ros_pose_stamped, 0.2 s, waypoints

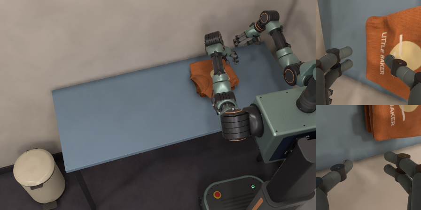R 694 -85 190, 19 35 -92, -6 94 35, 49, tips 0 -34 146, 12 33 147, -12 33 147. L 589 20 170, -2 -47 -88, -6 88 -47, 50, tips 0 34 145, 12 -33 146, -12 -33 146. Base. Camera -502 664 1616, 53 -13 -84, -23 -97 1
right_pose: {position: {x: 0.6937, y: -0.0848, z: 0.1902}, orientation: {x: -0.014, y: 0.979, z: 0.178, w: 0.101}}
right_gripper: {position: 0.0493}
right_thumb: {thumb_x: 0.0000, thumb_y: -0.0337, thumb_z: 0.1455}
right_index: {index_x: 0.0115, index_y: 0.0326, index_z: 0.1465}
right_middle: {middle_x: -0.0115, middle_y: 0.0328, middle_z: 0.1467}
left_pose: {position: {x: 0.5891, y: 0.0205, z: 0.1696}, orientation: {x: 0.027, y: -0.970, z: 0.242, w: 0.016}}
left_gripper: {position: 0.0499}
left_thumb: {thumb_x: 0.0000, thumb_y: 0.0342, thumb_z: 0.1453}
left_index: {index_x: 0.0115, index_y: -0.0328, index_z: 0.1464}
left_middle: {middle_x: -0.0115, middle_y: -0.0329, middle_z: 0.1465}
base: {forward: 0.0000, left: 0.0000, turn_left: 0.000}

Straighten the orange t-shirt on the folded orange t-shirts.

right_pose: {position: {x: 0.7011, y: -0.0842, z: 0.1854}, orientation: {x: -0.014, y: 0.979, z: 0.178, w: 0.098}}
right_gripper: {position: 0.0495}
right_thumb: {thumb_x: 0.0000, thumb_y: -0.0335, thumb_z: 0.1456}
right_index: {index_x: 0.0115, index_y: 0.0329, index_z: 0.1465}
right_middle: {middle_x: -0.0115, middle_y: 0.0329, middle_z: 0.1468}
left_pose: {position: {x: 0.5961, y: 0.0213, z: 0.1651}, orientation: {x: 0.028, y: -0.969, z: 0.243, w: 0.020}}
left_gripper: {position: 0.0497}
left_thumb: {thumb_x: 0.0000, thumb_y: 0.0339, thumb_z: 0.1452}
left_index: {index_x: 0.0115, index_y: -0.0327, index_z: 0.1464}
left_middle: {middle_x: -0.0115, middle_y: -0.0327, middle_z: 0.1466}
base: {forward: 0.0286, left: 0.0026, turn_left: -0.002}
